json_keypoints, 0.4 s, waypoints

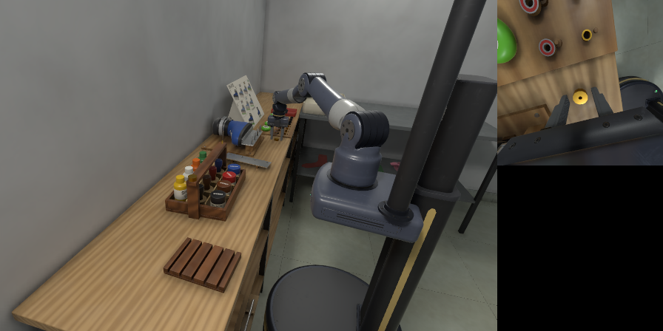R 461 -539 16, -1 0 -100, -99 -12 1, 44. Base. Camera 121 884 564, 29 -84 -45, -93 -35 5
{"arm": {"points": [461.7, -540.1, 135.7, 492.7, -535.7, 15.5, 429.0, -543.2, 15.9]}, "base": [0.0, 0.0, 0.000]}

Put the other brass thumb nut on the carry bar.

{"arm": {"points": [461.1, -540.2, 133.3, 492.3, -536.0, 13.1, 428.5, -543.4, 13.5]}, "base": [-0.1, -0.1, 0.000]}
